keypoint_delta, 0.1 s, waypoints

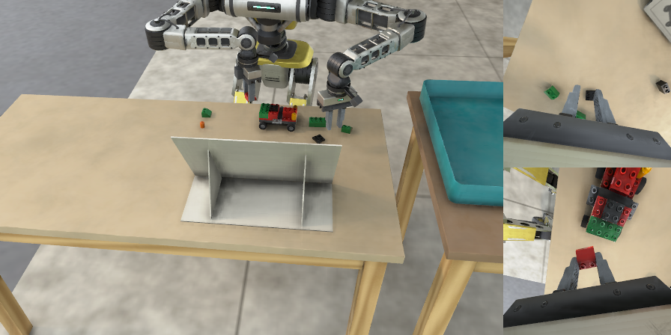R -32 848 1368, 0 100 1, 38 1 -92, 30. L 237 856 1192, 0 100 0, -95 0 -30, 26. Base. Camera 948, -2 65 76, 100 3 0

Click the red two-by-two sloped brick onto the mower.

R581497480517501471482500523 L500500500 B500500500
